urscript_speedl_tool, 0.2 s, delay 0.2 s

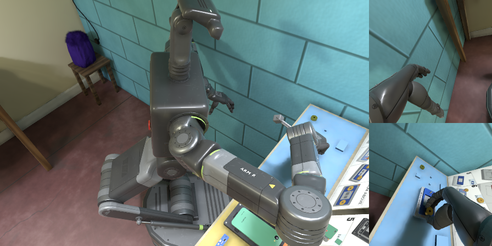R 361 842 563, 0 100 -1, 82 1 58, 15, tips 9 31 123, 25 58 125, 6 63 126, -10 40 60, -21 40 54. L 102 1077 1009, 0 100 0, -100 0 -9, 96, tips 15 12 123, 21 -106 124, 4 -106 125, -13 -107 122, -28 -104 102. Base. Camera 1688, -7 75 66, 100 9 0

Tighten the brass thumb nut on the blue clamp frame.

speedl(in_tool([0.004, 0.002, 0.000, 0.00, 0.03, 0.33]), a=5) # right
rq_move(255) # right
set_thumb([0.011, 0.005, -0.006]) # right
set_index([0.000, 0.000, 0.000]) # right
set_middle([0.000, 0.000, 0.000]) # right
set_ring([0.000, 0.000, 0.000]) # right
set_little([-0.001, 0.004, -0.006]) # right
speedl(in_tool([-0.002, 0.001, 0.001, 0.00, 0.00, 0.00]), a=5) # left
rq_move(0) # left
set_thumb([0.000, 0.000, 0.000]) # left
set_index([0.000, 0.000, 0.000]) # left
set_middle([0.000, 0.000, 0.000]) # left
set_ring([0.000, 0.000, 0.000]) # left
set_little([0.000, 0.000, 0.000]) # left
set_base([0.000, 0.000, 0.00])
